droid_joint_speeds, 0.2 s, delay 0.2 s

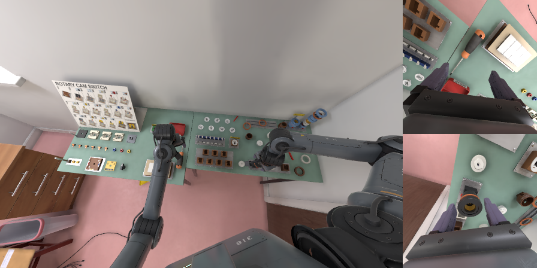R joints 32 74 -69 130 -79 -40 -131, 240 -366 88, 1 -17 -99, 100 6 0, 65. L joints 15 -4 -29 96 11 -111 19, 461 46 126, 0 0 -100, 0 100 0, 94. Torso joints 592. Base. Camera 215 -19 821, 37 -13 -92, -33 -94 0

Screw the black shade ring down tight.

[-0.15, 0.39, 0.08, -0.01, 0.74, 0.43, -0.66, 0.31, 0.00, 0.00, 0.00, 0.00, 0.00, 0.00, 0.00, 0.00, 0.000, 0.000, 0.000, 0.00]
